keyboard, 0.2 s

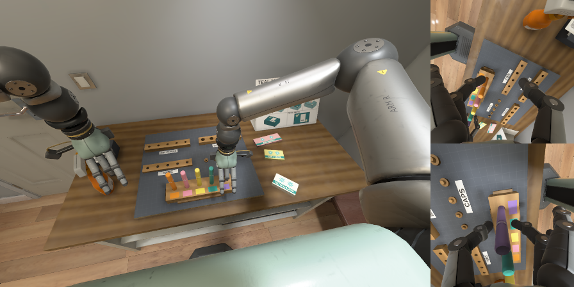R 39 574 316, 0 100 -3, 12 -3 -99, 32, tips 0 -25 144, 23 90 139, 0 24 146, -23 88 140. L -334 431 269, 1 100 0, -51 0 86, 59, tips 0 39 145, 23 -103 129, 0 -38 146, -23 -102 129. Base. Camera 713, 0 78 63, 100 0 0

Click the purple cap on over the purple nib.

R> a1 f26 i1 z12 index 0 5 -5 middle 0 1 0 ring 0 5 -5
